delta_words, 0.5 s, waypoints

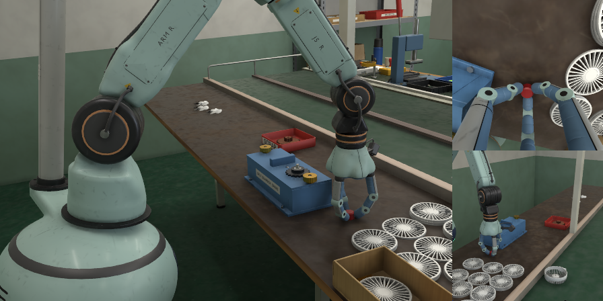R 231 449 844, 0 100 0, 23 0 -97, 16, tips 0 -17 146, 14 8 146, -13 8 146. Camera 466, -2 33 94, 100 7 0

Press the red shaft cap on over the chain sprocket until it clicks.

R up 16 away 1 close 15t500517491i479488487m520488487
